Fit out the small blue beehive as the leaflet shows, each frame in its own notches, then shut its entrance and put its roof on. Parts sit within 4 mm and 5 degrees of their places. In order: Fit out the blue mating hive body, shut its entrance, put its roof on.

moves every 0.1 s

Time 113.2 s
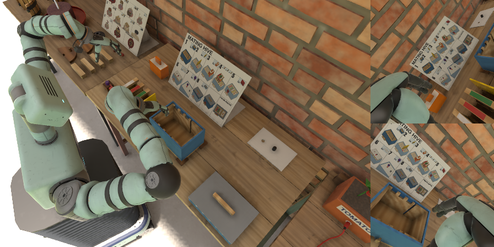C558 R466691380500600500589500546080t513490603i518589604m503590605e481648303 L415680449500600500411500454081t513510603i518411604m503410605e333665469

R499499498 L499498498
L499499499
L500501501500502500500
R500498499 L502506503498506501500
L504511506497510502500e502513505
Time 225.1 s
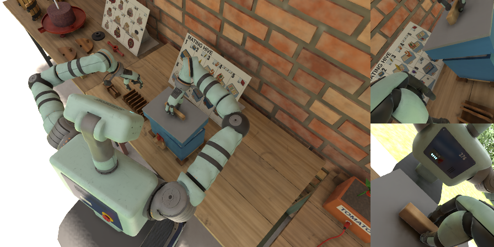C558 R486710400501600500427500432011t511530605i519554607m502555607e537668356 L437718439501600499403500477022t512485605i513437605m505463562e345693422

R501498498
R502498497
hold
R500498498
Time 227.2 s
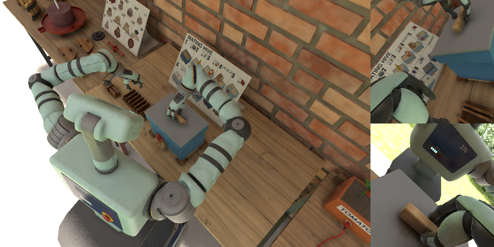C558 R487718400499600496422497438011t511530605i519554607m502555607e539674355 L437718439500600499403500477022t512485605i513437605m505463562e345693422

R500503499
R500503498
R501502498
R501502498
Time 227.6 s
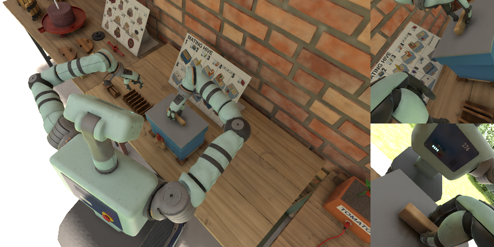C558 R487720400499600496422497438011t511530605i519554607m502555607e539676355 L437718439500600499403500477022t512485605i513437605m505463562e345693422

R500503498
R500502498
R500500498
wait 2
R500500498t500504499i500497499m500496499
Rt500499500i500499500m500499500
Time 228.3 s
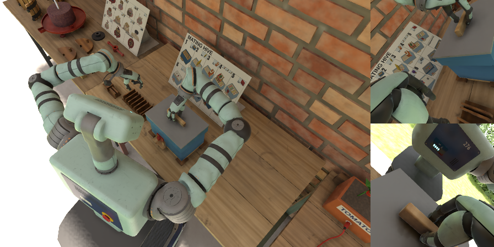C558 R487721400499600496422497438012t511530605i519554607m502555607e539676355 L437718439500600499403500477022t512485605i513437605m505463562e345693422

Ri500501500m500501500
Rt500499500i500502500m500502500
Rt500499500i500503500m500503500
Rt500497500i500503500m500503500
Rt501489499i499506499m500507499
Rt502484499i499507499m501509499
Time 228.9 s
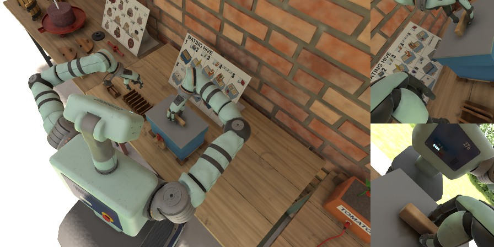C558 R487722400499600496422497438019t511527605i519558607m502560606e539676355 L437718439501600499403500477022t512485605i513437605m505463562e345693422

Rt502484499i499505499m501506499
Rt502488498i500502499m501501499
Rt501493499m500497500
Rt500497500i500499500m500497500
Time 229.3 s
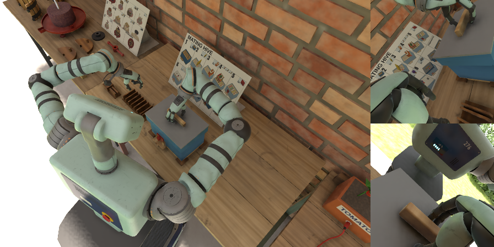C558 R487722400499600496422497438039t513511603i518562605m503564605e539676355 L437718439500600499403500477022t512485605i513437605m505463562e345693422

Rt499504501
Rt499502501
Rt500509500i499494499m500497499
Rt501516498i499490498m500494499
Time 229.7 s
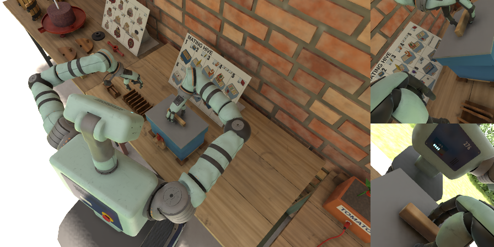C558 R487722400499600496422497438035t513513604i518560605m503562605e539676355 L437718439500600499403500477022t512485605i513437605m505463562e345693422

Rt501518497i499490497m500494498
Rt500498501i500505501m500502501
R500494499t499492502i501509502
R501484499t499491502
